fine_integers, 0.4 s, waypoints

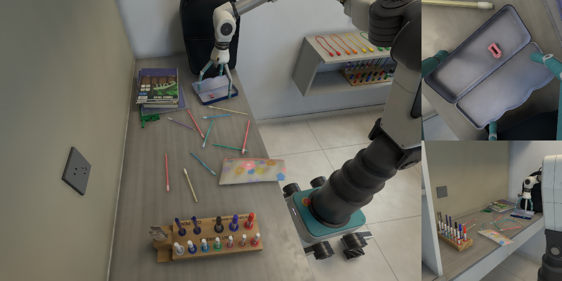R 421 -582 27, 12 -1 -99, 50 -86 7, 164, tips 0 -89 199, 70 41 201, -81 50 198. Base. Camera 622 250 697, -12 -60 -79, -97 23 -3
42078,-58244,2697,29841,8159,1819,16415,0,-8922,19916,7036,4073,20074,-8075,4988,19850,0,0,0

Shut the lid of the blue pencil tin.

42074,-58170,2968,29549,8115,1765,14915,0,-8213,20061,6870,3962,20128,-7222,3993,20170,-10,2,-1
